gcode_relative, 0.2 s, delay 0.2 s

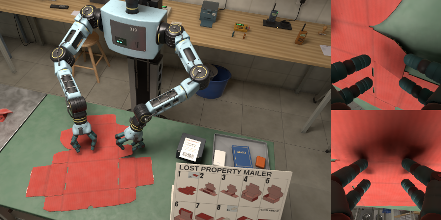R 614 -16 846, 36 21 -91, -51 86 0, 48, tips 18 -33 131, 19 31 131, -19 33 131, -19 -33 131. L 558 177 858, 32 -26 -91, -46 80 -39, 40, tips 19 30 114, 19 -26 110, -19 -26 110, -19 27 111. Base. Camera 1155 528 1882, -65 -19 -74, -33 94 5

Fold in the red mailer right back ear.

T1 G91 G1 X0.0 Y-0.3 Z0.0 A0.0 B0.0 C0.0 S62.3
T1 M100 (index) 0.0 1.5 -0.2
T2 G91 G1 X0.0 Y-0.3 Z0.1 A0.0 B0.0 C0.0 S35.0
T2 M100 (thumb) 0.0 -1.2 -0.9
